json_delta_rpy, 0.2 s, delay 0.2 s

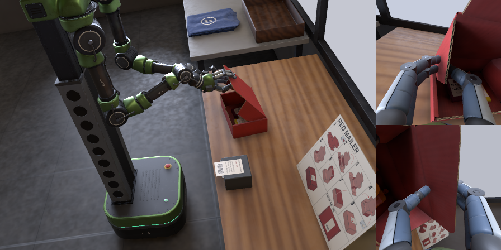R 602 -57 242, 98 16 -9, 9 1 100, 26, tips 0 -25 145, 12 18 147, -12 18 147. L 611 56 132, 96 2 -27, 4 -100 7, 0, tips 0 12 144, 12 -2 143, -12 -5 145. Base. Camera 544 -1429 1235, -10 74 -67, 99 0 -15

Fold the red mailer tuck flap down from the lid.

{"right": {"position": {"x": -3.4, "y": -0.2, "z": 0.2}, "grip": 0.17, "index": {"index_x": 0.0, "index_y": -2.6, "index_z": 0.1}, "middle": {"middle_x": 0.0, "middle_y": 4.4, "middle_z": 0.1}}}
